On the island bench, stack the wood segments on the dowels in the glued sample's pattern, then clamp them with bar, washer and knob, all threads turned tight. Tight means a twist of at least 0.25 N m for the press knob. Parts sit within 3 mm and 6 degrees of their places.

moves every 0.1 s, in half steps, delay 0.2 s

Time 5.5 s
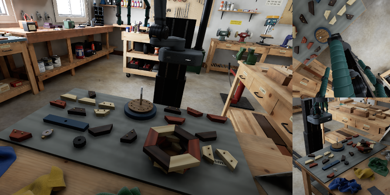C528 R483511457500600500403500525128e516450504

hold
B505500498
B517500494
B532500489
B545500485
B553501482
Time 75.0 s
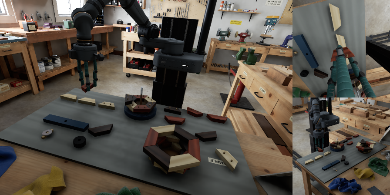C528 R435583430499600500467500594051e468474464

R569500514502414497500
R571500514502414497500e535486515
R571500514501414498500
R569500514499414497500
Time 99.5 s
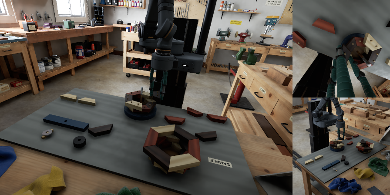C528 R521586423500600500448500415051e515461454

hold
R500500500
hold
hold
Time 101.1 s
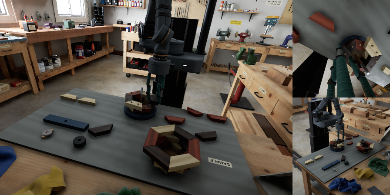C528 R519591423500600500456500410051e514464450

hold
hold
R500506500
R500502500501498498510
R500502500500498500509
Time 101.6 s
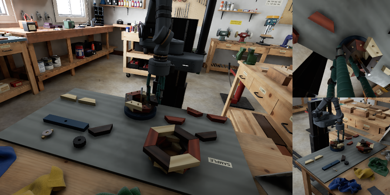C528 R519592423499600500456500410051e514465449

R500502500500500500500
hold
R500498500
hold
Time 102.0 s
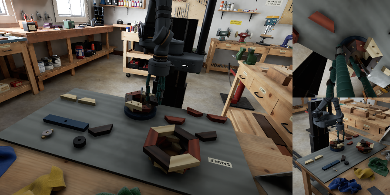C528 R519592423500600500457500410061e514465449

hold
hold
R500494500
R500486500
R504468500500498500500
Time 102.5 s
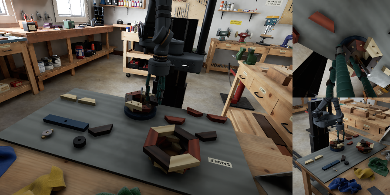C528 R519592423500600500457500410061e514465449

R512452503500494500500
R526452507500488500500
R546464510500482500507
R569480510500472500500
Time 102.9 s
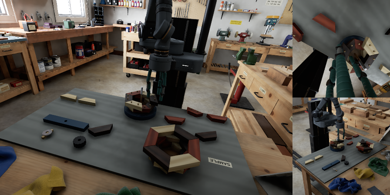C528 R520585423500600500459500409061e514461454

R586494509500464500500
R596508508503460499500
R600520506503458499500
R603536501501456498500
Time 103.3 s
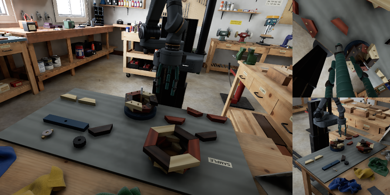C528 R534580425500600499478499403068e520458457

R603550498499458497500e578536461
R598558495499460497500e580548463
R590560492501464498500
R571552492501472498500
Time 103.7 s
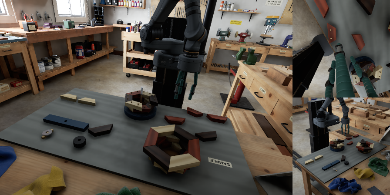C528 R556588426499600500510500400068e537463449

R550542491499478497500
R528526494
R511512497498496499500
R504504500498498499500
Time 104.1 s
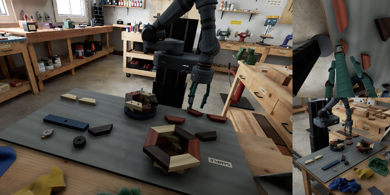C528 R572599424499600501533501405068e552473442

R503500499
hold
hold
hold
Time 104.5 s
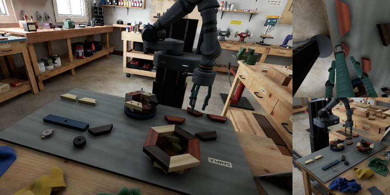C528 R574601424500600500535500406068e553474442

R500506500
R500514500
R500522500
R500526500500500500475
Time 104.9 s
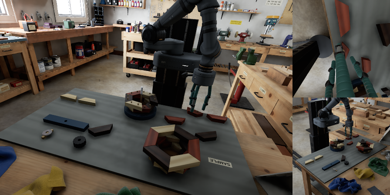C528 R574601424500600500534500406068e553474442

R500522500
R500516500
R500508500
hold
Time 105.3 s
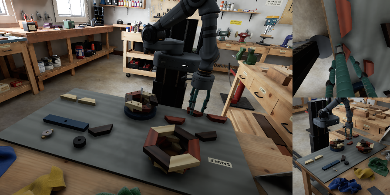C528 R574606424500600500534500406061e556478440

hold
R495496497501504498500
R485488493501512498500
R463466484502530501500
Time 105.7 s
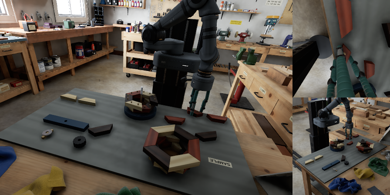C528 R574607424500600500534500406052e556478440

R443442474502550501500
R422424466500568500500
R406420458499580502500
R398430455501586503500
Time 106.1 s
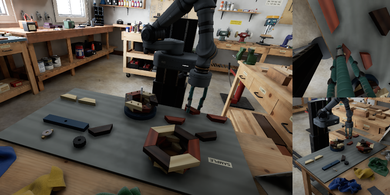C528 R567600420500600501513501401051e547473440

R397448457501588503500
R399472458499588502500
R397490462499590502500e438504501
R395500468501588503500e442512499
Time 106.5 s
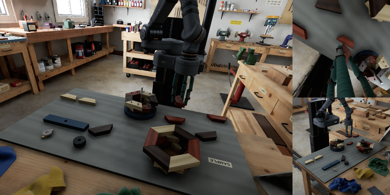C528 R545585411501600501451501413051e528464444

R397502476499584502500e444512498
R411512487499574502500
R429520501499558502500
R457520509499536502500
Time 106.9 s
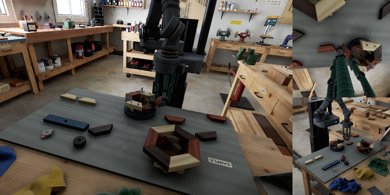C528 R523584404501600501408501462051e515466443

R482514510499518502500
R497506505499506502500
R501502503500502500500
hold
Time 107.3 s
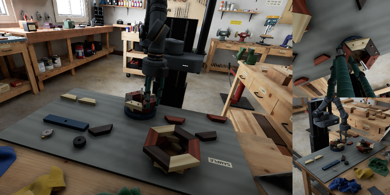C528 R512588405500600500400500492051e510468443

hold
hold
hold
R497502501
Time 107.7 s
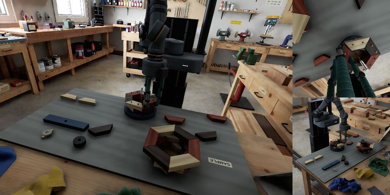C528 R512588405500600500400500493051e509468443

R495504504
R494506506
R497508505
R498508503
R499508502
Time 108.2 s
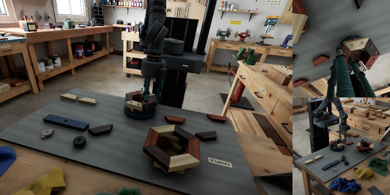C528 R511589406500600500400500493051e509468443

R500512500
R500514500
R500516500
R500518500
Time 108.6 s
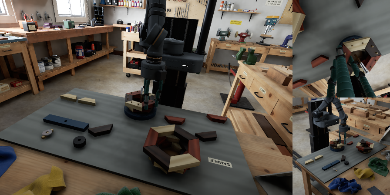C528 R511591407500600500400500493051e509469442

R500516500
hold
hold
R500506500
R500502500500500500510
